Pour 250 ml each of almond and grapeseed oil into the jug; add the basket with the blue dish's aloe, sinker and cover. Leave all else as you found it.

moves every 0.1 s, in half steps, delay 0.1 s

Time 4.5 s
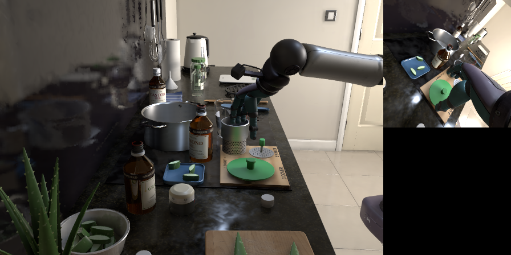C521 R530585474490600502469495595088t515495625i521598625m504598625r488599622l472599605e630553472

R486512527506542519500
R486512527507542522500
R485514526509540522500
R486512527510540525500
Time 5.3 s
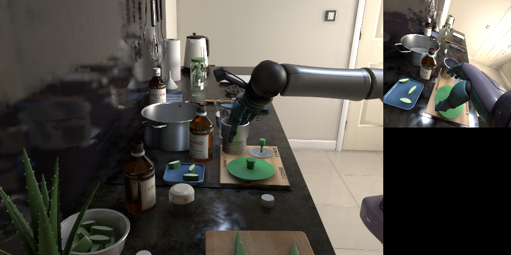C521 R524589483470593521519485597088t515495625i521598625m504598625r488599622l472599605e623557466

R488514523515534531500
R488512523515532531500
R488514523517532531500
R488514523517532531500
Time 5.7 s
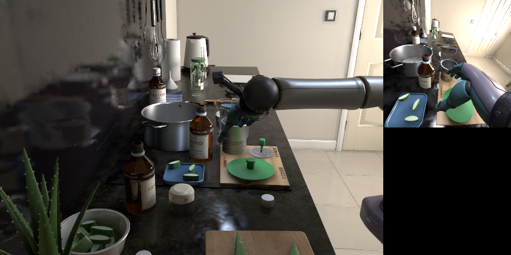C521 R522591487459584535541482589088t515495625i521598625m504598625r488599622l472599605e620560462

R486516523517532531500
R486514523517532531500
R486514523519532532500
R486514523519532532500
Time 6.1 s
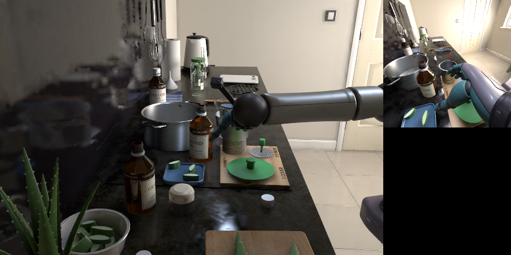C521 R519594492453572552560483578088t515495625i521598625m504598625r488599622l472599605e615565458

R485516525517530531500
R483516524517530531500
R485516525515530531500
R486514521514526526500
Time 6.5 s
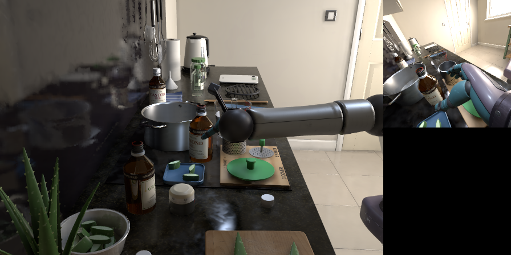C521 R516596496452557567576489564088t515495625i521598625m504598625r488599622l472599605e608571455

R490508516511520518500
R494504511507510511500
hold
hold
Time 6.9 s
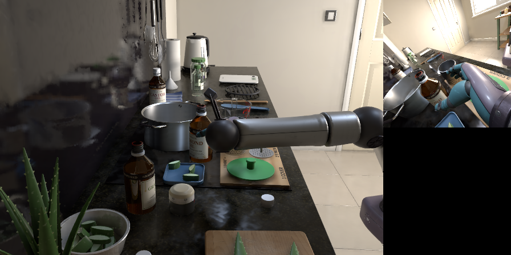C521 R514597499455546577585495553088t515495625i521598625m504598625r488599622l472599605e601578454

hold
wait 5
R504498506
hold
hold
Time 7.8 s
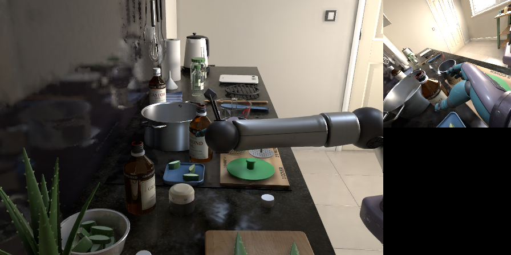C521 R514597499455545577585495553088t515495625i521598625m504598625r488599622l472599605e601578453

hold
R501498503
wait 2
R492504510500508500500
R481512519500512500500
R469522536500516500500
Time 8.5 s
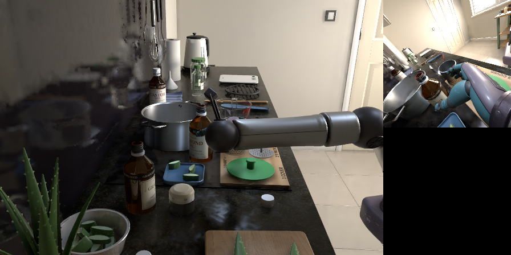C521 R514597500455545577585495552088t515495625i521598625m504598625r488599622l472599605e601578454

R463530551500514500500
R466534562
R470534564
R476530557
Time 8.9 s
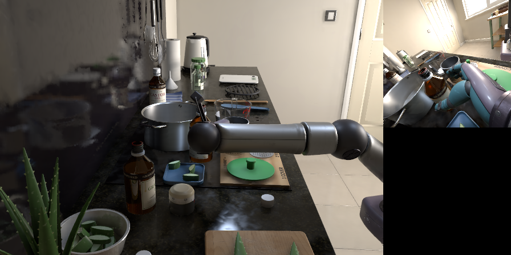C521 R508602507462545581589495545088t515495625i521598625m504598625r488599622l472599605e591588459

R481524549
R484520539
R487516531
R492510523
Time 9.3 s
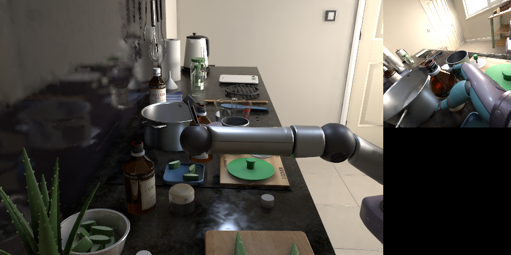C521 R504606515462545581589495544088t515495625i521598625m504598625r488599622l472599605e587592463

hold
hold
Rt500504500m500495500r500495500l500498501
hold
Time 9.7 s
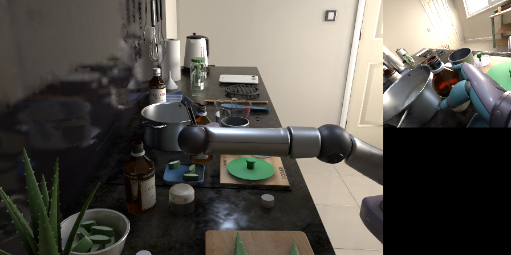C521 R503608518462545581589495545088t515495625i521599625m504598625r488599622l472599605e586593464

Rm500495500r500495500
Rt500503499m500495500r500495500l501497501
Rt500503500m500495500r500495500
Rt500503500m500495500r500495500
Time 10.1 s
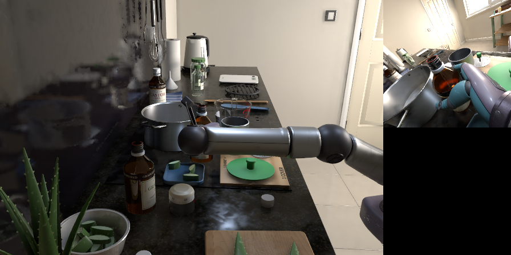C521 R503608518462545581589495545081t515500625i521599625m504592625r488593622l472597606e586593464

Rt500505500m500495500r500495500l500493502
Rt500504500m500495500r499500500l500488502
Rt500504500m500501500r500501500
Rt500504500m500502500l500493501
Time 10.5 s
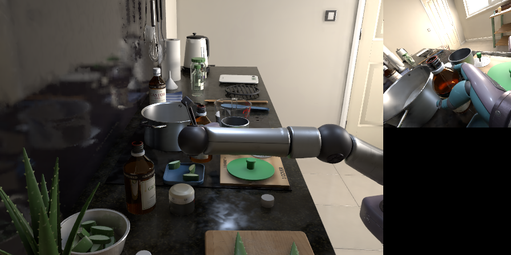C521 R503608518462545581589495545073t515505625i521599625m504587625r487588622l473589608e586593464

Rt500504500l500499500
Rt500499500m500499500l500502501
Rt500513499i500492501m500495499r500498500l500506500
Rt501528496i500484502m500491499r500496500
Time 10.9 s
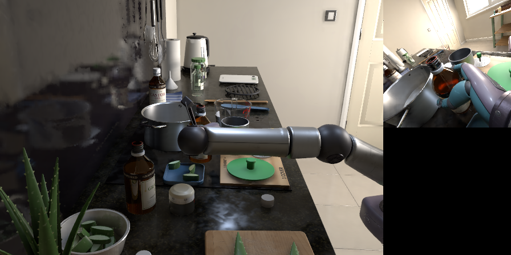C521 R503608518462545581589495545072t515507625i521599625m504588625r488590622l472584609e586593464

Rt502539492i499479501m500489498r500495500
Ri500485501m500488499r500494500
Rt502538491i500484500m500484498r500494500l500498501
Ri500487499m500483497r500494500
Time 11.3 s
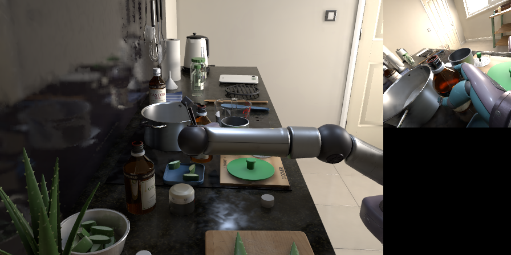C521 R503608518462545581589495545059t516513624i520588626m504586625r487588622l472590609e586593464

Rt502537490m500484497r500494500
Ri500490500r500494500l501500500
hold
hold
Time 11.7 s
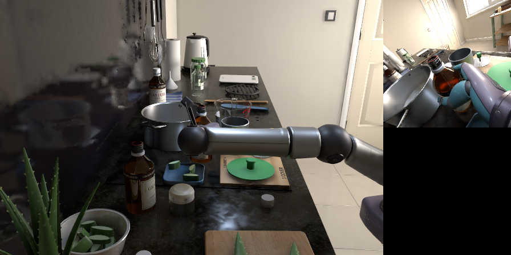C521 R503608518462545581589495545057t516513624i520584626m504585625r487587622l473588610e586593464

R504480501
R504456501497500501500
R508424507496498505500
R513398511493494508500
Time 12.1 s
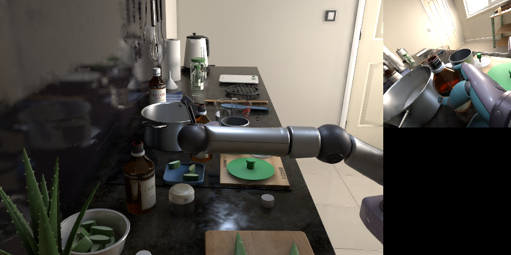C521 R503606518462545581589495545057t515513624i520585626m503585625r487587622l473588609e586593465

R519382519490490511500
R524372523487488514500
R528376531483484519500
R532390536480480523500
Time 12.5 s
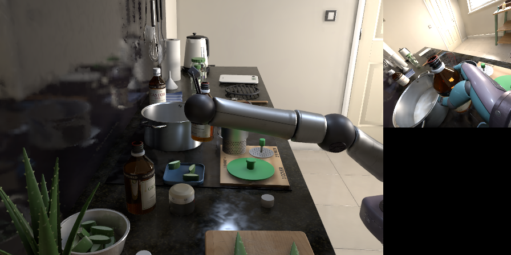C521 R505588520456547577587502549057t515513624i520585626m503585625r487587622l473588609e589585468

R536422542476480528500
R537456545473480529500
R536482544469484528500
R534494541464486524500
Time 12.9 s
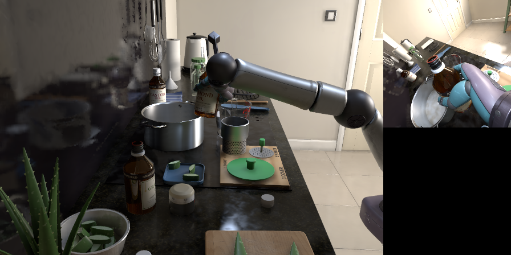C521 R509573526441549565580522556057t515513624i520585626m503585625r487587622l473588609e602570471

R533496539459492520500
R532498536457494515500
R529500538456496512500
R527506537454496510500
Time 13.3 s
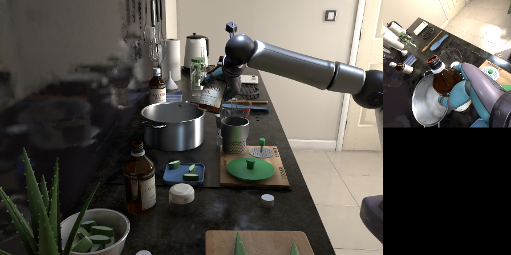C521 R514573533431553550572544554057t515513624i520585626m503586625r487587622l473588609e613560477

R527512537454496510500
R528518535456496510500
R524518527463496508500
R518514521472496507500
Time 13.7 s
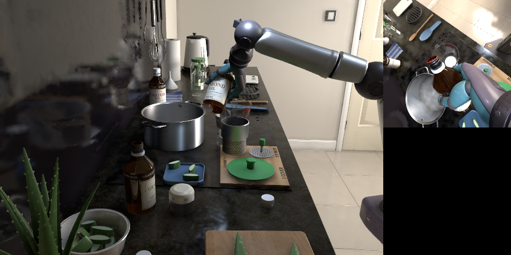C521 R518576538427559533568561542057t515513624i520585626m503586625r487587622l473588609e618557485

R511508510482498502500
hold
hold
Rt501537491m501484498r501493500l499500500
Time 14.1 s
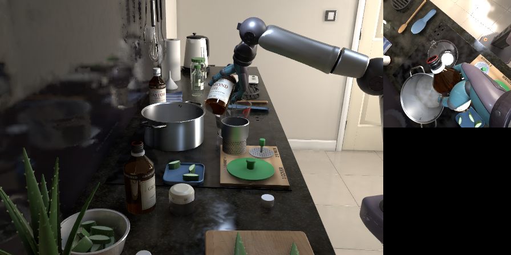C521 R520578540424561524565567535057t515513624i520585626m503586625r487587622l473588609e620556488

R504496501
hold
hold
R504502501492500504500
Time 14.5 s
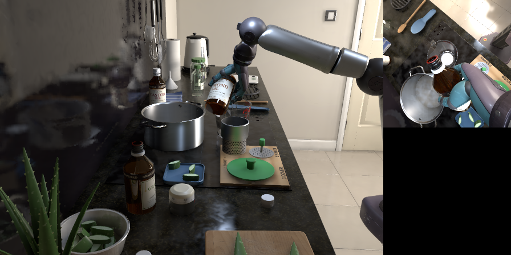C521 R520578541425561524566567535057t515513624i521585626m504586625r487587622l473587610e620556489

R503506503485500506500
R502510501478500509500
R500510500473500512500
R499512497469500515500
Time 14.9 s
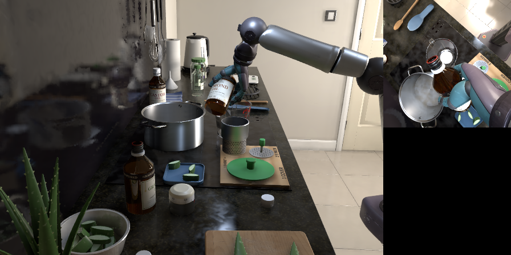C521 R520579541423560520564571530057t515513624i521585626m504586625r488587622l473587610e620555490

R499514497467500516500t504541488i500482498m500481497r500495500
R501514496465500515500
R501512498465500515500
R501506496465498515500
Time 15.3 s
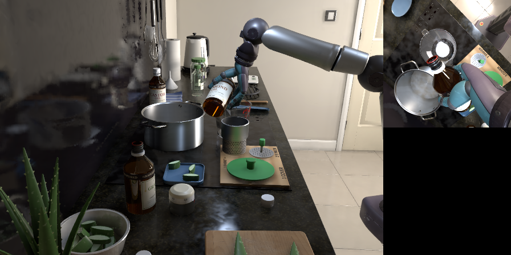C521 R519582540418556510557581516056t515513624i521583625m504585625r487587622l473587610e623554493

R503502499468498514500
R504500499472498514500
R504498501477500511500
Rt503542488i500483499m500480497
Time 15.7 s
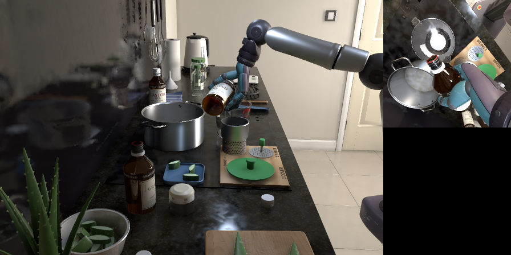C521 R518583539413550499550587500055t515514624i521583625m504585626r487587622l473587610e625554497

hold
hold
R504498499
hold
